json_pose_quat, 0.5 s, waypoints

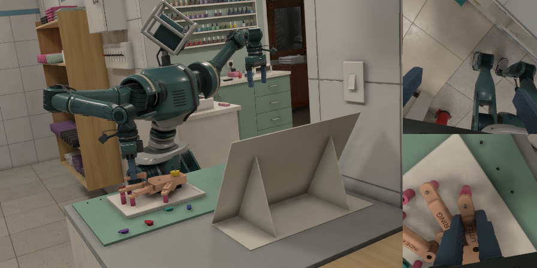R 238 -480 87, -1 0 -100, -67 74 1, 16. L 307 281 278, 0 0 -100, 0 -100 0, 110. Base. Camera 1290 -1471 529, -59 78 -22, 81 58 -11
{"right": {"position": [0.238, -0.480, 0.087], "rotation": [0.002, 0.358, -0.934, -0.003], "gripper": 0.016}, "left": {"position": [0.307, 0.281, 0.278], "rotation": [0.000, 1.000, 0.000, 0.000], "gripper": 0.110}, "base": [0.000, 0.000, 0.000]}

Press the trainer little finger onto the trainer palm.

{"right": {"position": [0.238, -0.480, 0.069], "rotation": [0.001, 0.358, -0.934, -0.002], "gripper": 0.000}}
